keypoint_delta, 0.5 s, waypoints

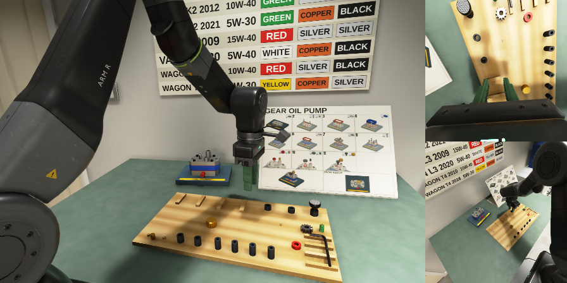R 89 306 618, 0 100 1, -46 0 -89, 32. Base. Camera 410, -1 28 96, 100 5 0

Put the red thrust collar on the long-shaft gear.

R577540360493501502508500495 B500500500
